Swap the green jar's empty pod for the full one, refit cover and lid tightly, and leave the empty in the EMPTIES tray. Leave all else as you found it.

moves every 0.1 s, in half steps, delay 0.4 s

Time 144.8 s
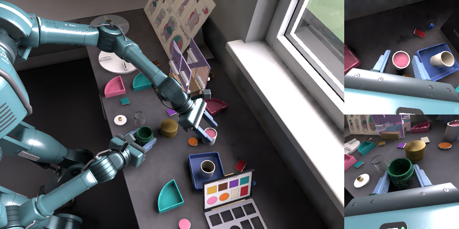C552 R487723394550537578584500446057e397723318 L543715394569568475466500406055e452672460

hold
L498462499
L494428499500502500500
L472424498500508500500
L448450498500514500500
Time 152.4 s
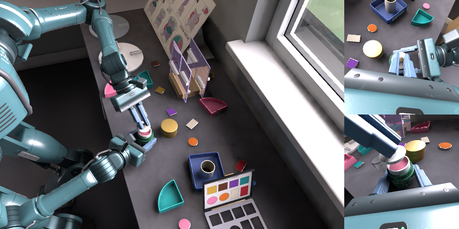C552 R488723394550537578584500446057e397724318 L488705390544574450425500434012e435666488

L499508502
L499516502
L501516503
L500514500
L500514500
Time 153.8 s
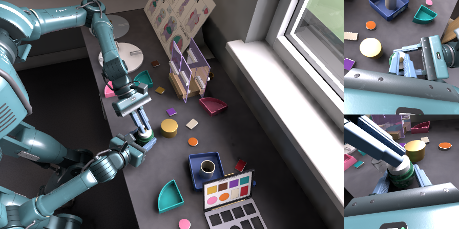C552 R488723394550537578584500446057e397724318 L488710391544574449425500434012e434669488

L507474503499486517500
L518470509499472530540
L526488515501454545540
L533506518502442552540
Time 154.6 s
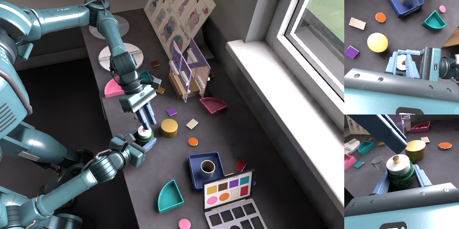C552 R487723394550537578584500446057e397724318 L492707393536585460447483417021e439665484

L534508521518430537536
L531510519520440532500
L529514518521458525500
L520512514517478515500
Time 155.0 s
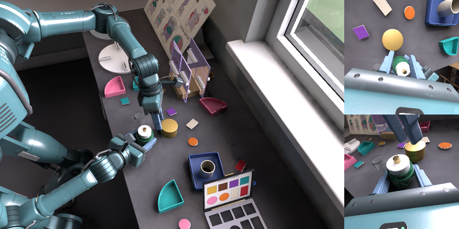C552 R487723394550537578584500446057e397724318 L500709398518596479501479402043e448663474

L510508507510492507500
hold
hold
hold
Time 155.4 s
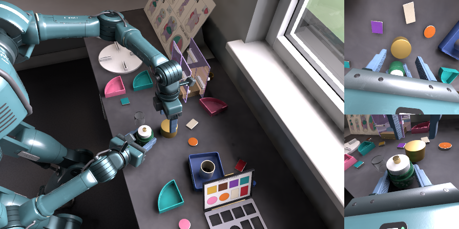C552 R487723394550537578585500447057e397724318 L506711402501600498540497408075e455661461

L500522500500500500493
L502542501
L500548500
L500540500
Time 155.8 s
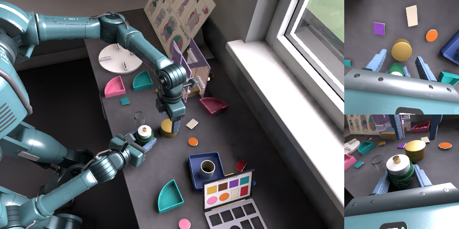C552 R488723394550537578584500447057e397724318 L506712402500600500542500409075e457660458

L500524500
hold
hold
L500498500498500499460
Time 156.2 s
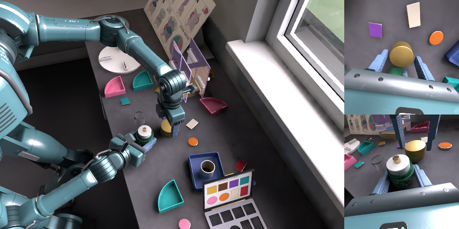C552 R487723394550537578584500446057e397724318 L507720402499600500542501409068e456663457

L500498500498500499460
L500500500500500500460
L500500500500500500460
L500500500500500500490
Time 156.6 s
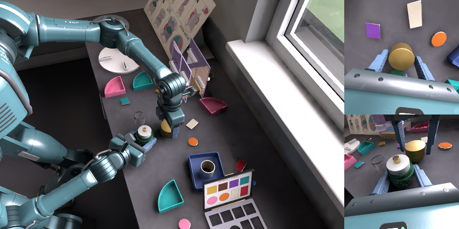C552 R487723394550537578584500446057e397724318 L507722402500600500542500409068e456665457

L500500500500500500490
L500500500500500500490
hold
hold
hold
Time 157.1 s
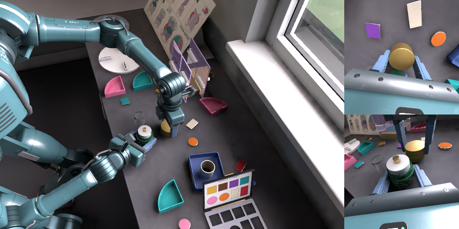C552 R487723394550537578584500446057e397724318 L507722402500600500542500409057e456665458

hold
L500460500500484500500
L498422499500462500500
L489412495500434500500
L475430488500412500500
L453452478500402500500
L435472469499402502500e499494506
L422492463501426503500e497502505
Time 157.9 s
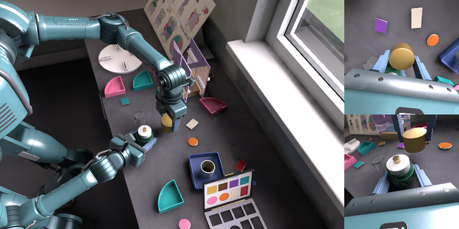C552 R488723394550537578584500446057e397724318 L506711402500600500558499419057e456661458

L422498463501456503500e497512501
L449502476499480502500
hold
L500500500500498500500
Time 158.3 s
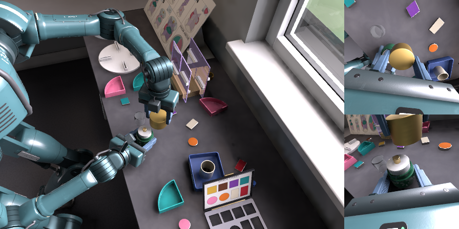C552 R488723394550537578584500446057e397724318 L496702397501600500597499474057e456659460

hold
L500500500500500500500
L500504500
L500518500
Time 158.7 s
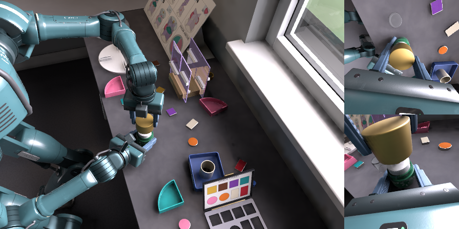C552 R488723394550537578584500446057e397724318 L487702392500600500599500487057e456660460

L501532498
L501534498
L500528500
L500516500
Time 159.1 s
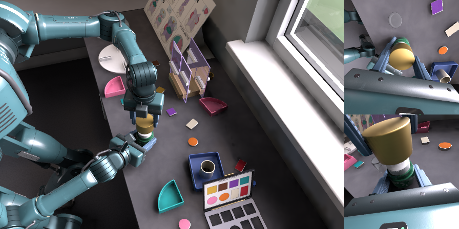C552 R488723394550537578584500446057e397724318 L487703392500600500599500487057e456660460

hold
hold
hold
L498500499
